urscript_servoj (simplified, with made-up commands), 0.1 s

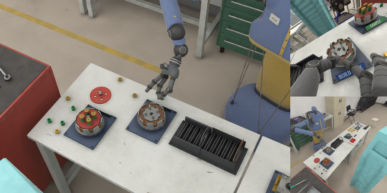R joints 109 57 -122 122 -26 -38 -116, 862 -237 126, 81 21 -55, -8 -89 -45, 45, tips 0 -4 173, 15 103 172, -15 22 178. Torso joints 586. Base. Camera 1785 641 1749, -42 -45 -79, -71 71 -3
servoj([1.8959, 0.9869, -2.1255, 2.1267, -0.4551, -0.6685, -2.0220])
rq_move(180)
set_thumb([0.000, -0.004, 0.173])
set_index([0.015, 0.103, 0.172])
set_middle([-0.015, 0.022, 0.178])
set_torso([0.586])
set_base([0.000, 0.000, 0.0000])

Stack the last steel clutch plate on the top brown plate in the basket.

servoj([1.9010, 0.9793, -2.1204, 2.1322, -0.4723, -0.6738, -2.0031])
rq_move(179)
set_thumb([0.000, -0.005, 0.173])
set_middle([-0.015, 0.022, 0.177])
